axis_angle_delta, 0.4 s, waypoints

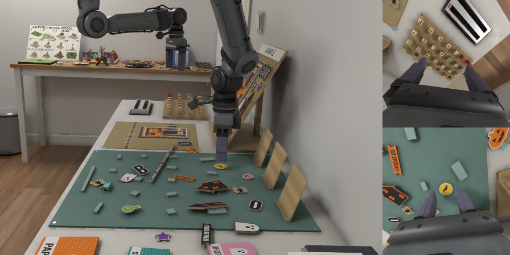R 220 -383 847, 0 0 -100, 63 78 0, 49. L 430 259 993, 0 0 -100, 0 100 0, 94. Base. Camera -387 -1173 1214, 52 81 -29, 85 -53 4

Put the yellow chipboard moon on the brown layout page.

right position: 0.0 0.0 -3.0; rotation: -0.65 -0.24 0.72 0.1
left position: 0.0 0.0 0.0
base: 0.0 0.0 0.0
